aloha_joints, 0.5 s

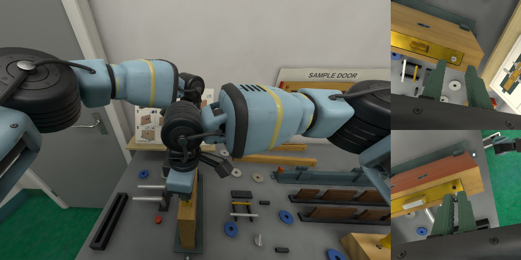R joints 120 9 -93 107 -76 85 -168, 345 35 1088, 0 1 -100, -99 10 1, 8. L joints 129 4 -122 64 -53 76 143, 558 31 1092, 0 -2 -100, 100 9 0, 28. Torso joints 488. Base. Head 2 35. Camera 141 3 1429, 82 3 -57, 3 -100 0
[2.253, 0.063, -2.126, 1.111, -0.928, 1.324, 2.503, 0.26, 2.088, 0.161, -1.623, 1.862, -1.323, 1.475, -2.927, 0.07, 0.488, 0.000, 0.000, 0.000, 0.034, 0.603]

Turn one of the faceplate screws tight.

[2.220, 0.062, -2.148, 1.149, -0.960, 1.273, 2.519, 0.17, 2.074, 0.162, -1.640, 1.865, -1.341, 1.469, -2.919, 0.00, 0.488, 0.000, 0.000, 0.000, 0.034, 0.602]
